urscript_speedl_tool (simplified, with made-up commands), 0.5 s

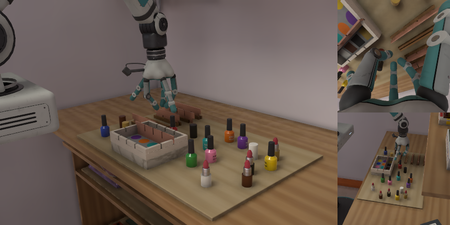R -40 305 1067, 4 100 0, 78 -3 63, 18, tips 0 -17 147, 111 -36 131, 10 14 147, -10 14 147, -111 -36 131. Base. Camera 1270, -1 30 95, 100 5 0

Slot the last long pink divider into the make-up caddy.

speedl(in_tool([0.136, 0.183, 0.022, -0.01, 0.02, 0.00]), a=5)
rq_move(225)
set_thumb([0.000, 0.000, 0.000])
set_index([0.000, 0.000, 0.000])
set_middle([0.000, 0.000, 0.000])
set_ring([0.000, 0.000, 0.000])
set_little([-0.003, -0.001, -0.004])
set_base([0.000, 0.000, 0.000])
